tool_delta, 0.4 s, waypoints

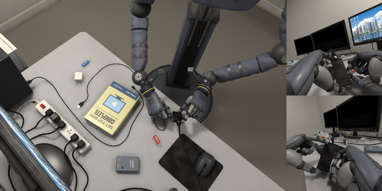R 193 989 435, 72 62 -30, -8 -37 -93, 0, tips 17 34 107, 19 54 109, 7 44 68, -10 42 60, -22 41 55. L 236 957 423, -60 61 -52, 4 67 74, 61, tips 14 5 124, 15 -97 125, 7 -45 63, -10 -43 56, -22 -42 51. Base. Camera 1028, 6 88 48, 100 -7 0

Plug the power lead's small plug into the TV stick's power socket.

R499501498500500500501t500504498i500497498m500500500r500500500l501500499 L500500500500500500485t501466500i502532500m500500500r500500500l500500500 B500500500
